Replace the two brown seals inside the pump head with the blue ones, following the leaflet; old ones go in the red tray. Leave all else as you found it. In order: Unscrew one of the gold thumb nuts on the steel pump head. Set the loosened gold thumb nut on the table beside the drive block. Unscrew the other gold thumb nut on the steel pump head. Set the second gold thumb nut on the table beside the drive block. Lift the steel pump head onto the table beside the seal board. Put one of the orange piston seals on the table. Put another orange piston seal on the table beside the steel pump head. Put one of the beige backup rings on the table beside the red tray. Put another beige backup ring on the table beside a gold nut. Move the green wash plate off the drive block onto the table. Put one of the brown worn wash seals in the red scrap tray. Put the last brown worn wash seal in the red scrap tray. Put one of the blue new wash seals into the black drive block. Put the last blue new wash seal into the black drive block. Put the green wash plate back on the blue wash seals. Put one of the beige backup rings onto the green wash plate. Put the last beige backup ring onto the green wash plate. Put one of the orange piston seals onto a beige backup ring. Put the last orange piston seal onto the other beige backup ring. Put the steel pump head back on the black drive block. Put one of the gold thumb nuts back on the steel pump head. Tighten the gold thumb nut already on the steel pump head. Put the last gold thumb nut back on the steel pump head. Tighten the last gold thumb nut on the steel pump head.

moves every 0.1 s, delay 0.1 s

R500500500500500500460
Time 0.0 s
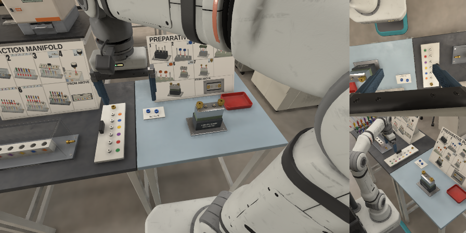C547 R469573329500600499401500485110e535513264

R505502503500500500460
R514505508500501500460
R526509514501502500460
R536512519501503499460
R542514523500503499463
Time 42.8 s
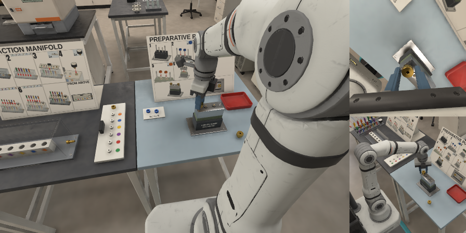C547 R521610364500600500562500579031e530514279

R500500500501546500500
R500500500500523500500
R500500500
hold
R500500500500484500496
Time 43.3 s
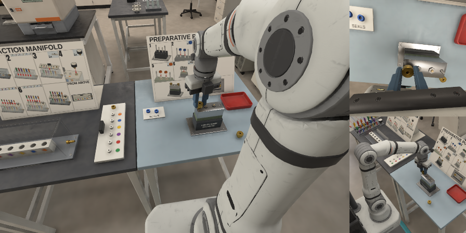C547 R521610364500600500593500537024e530514279

R500500500500461500500
R500500500500444500500
R500500500499439500500
R500500500499438500500
R500500500499438500500
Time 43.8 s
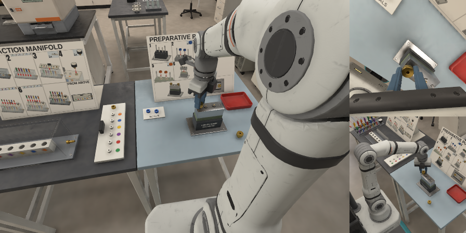C547 R521610364500600500539500592024e530514279

R500500500499438500500
R500500500499438499500
R500500501500438499500
R500500501500438500500
R500500501499438500500
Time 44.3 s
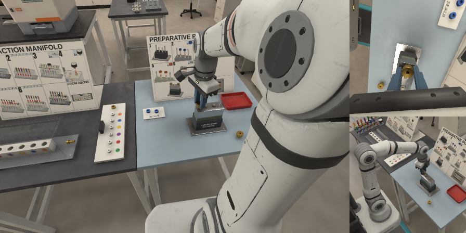C547 R521610364500600501435500576024e530514279

R500500501499438499500
R500500501500438499500
R500500501500438499500
R500500501500438499500
R500500501500439499500
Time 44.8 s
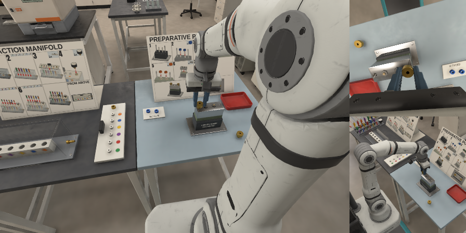C547 R521610364500600500403500475024e530514279

R500500501500439499500
R499500501500438499500
R499500501500438499500
R499500501500438500500
R499500501499438500500
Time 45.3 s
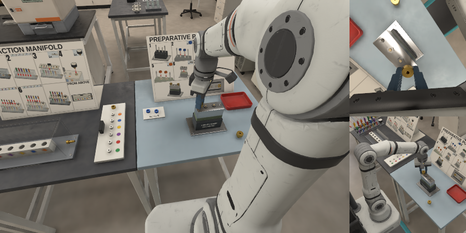C547 R521610364500600500479500402024e530514279

R499500501499438500500
R499500500500438500500
R499500500500438500500
R499500500500438500500
R499500500500438499500
